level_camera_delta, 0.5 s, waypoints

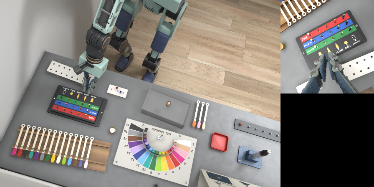R -99 1062 437, -17 94 -29, -88 -1 47, 7. Base. Camera 1161, 11 92 37, 99 -11 0

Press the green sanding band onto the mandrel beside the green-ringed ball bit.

R400505482500477500493 B500500500
